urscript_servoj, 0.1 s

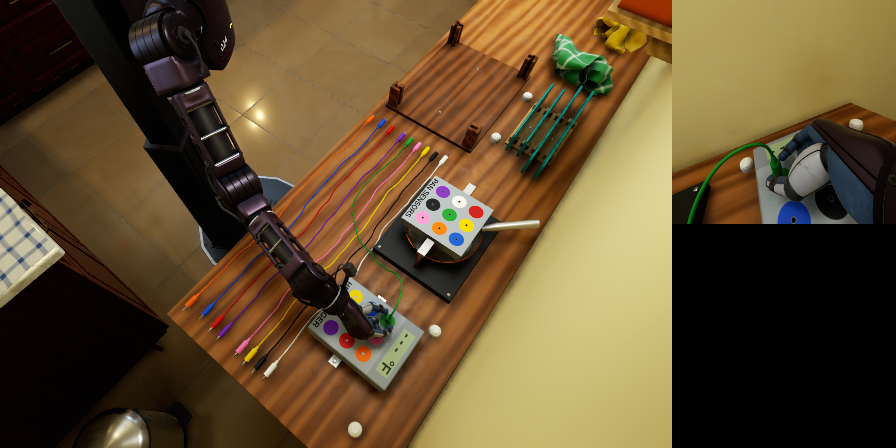R joints 23 28 37 56 37 -40 30, 547 -546 87, 72 31 -62, 35 -94 -6, 12, tips 14 22 104, 13 57 105, 6 36 59, -9 34 51, -18 33 47. Torso joints 800. Base. Camera 476 -764 942, -7 46 -89, 99 12 -2
servoj([0.4058, 0.4887, 0.6533, 0.9786, 0.6503, -0.6919, 0.5166])
rq_move(217)
set_thumb([0.014, 0.022, 0.104])
set_index([0.013, 0.057, 0.105])
set_middle([0.006, 0.036, 0.059])
set_ring([-0.009, 0.034, 0.051])
set_little([-0.018, 0.033, 0.047])
set_torso([0.800])
set_base([0.000, 0.000, 0.0000])

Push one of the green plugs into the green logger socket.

servoj([0.4222, 0.4881, 0.6336, 0.9948, 0.5698, -0.7213, 0.5626])
rq_move(216)
set_thumb([0.013, 0.022, 0.104])
set_middle([0.005, 0.036, 0.061])
set_ring([-0.009, 0.033, 0.054])
set_little([-0.018, 0.033, 0.048])
set_base([0.000, 0.000, 0.0001])
